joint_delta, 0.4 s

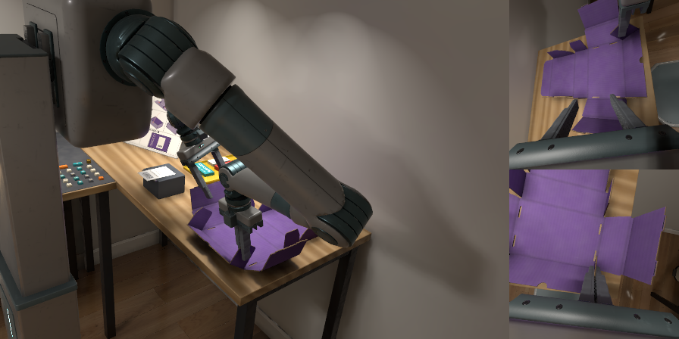R joints 45 40 -96 126 30 -87 90, 379 -169 53, 18 -5 -98, 2 -100 6, 2. L joints 76 34 -126 129 19 -55 37, 451 67 138, 34 -37 -87, -94 -12 -32, 76. Torso joints 927. Base. Camera -283 -891 766, 62 67 -42, 76 -64 10

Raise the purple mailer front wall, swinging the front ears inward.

R588395527250887454219498 L500500500502500499500500 B500500500
